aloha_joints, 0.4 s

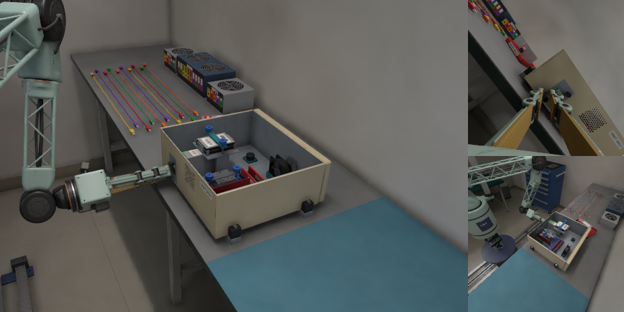R joints -59 77 131 -118 104 -22, 605 394 842, 100 0 0, 0 -69 72, 17. Torso joints 149. Base. Camera 282 -554 1512, 44 73 -52, 87 -49 5
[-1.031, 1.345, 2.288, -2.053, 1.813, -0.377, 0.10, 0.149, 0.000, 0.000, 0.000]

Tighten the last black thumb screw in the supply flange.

[-1.024, 1.343, 2.301, -2.063, 1.820, 0.129, 0.05, 0.149, 0.000, 0.000, 0.000]
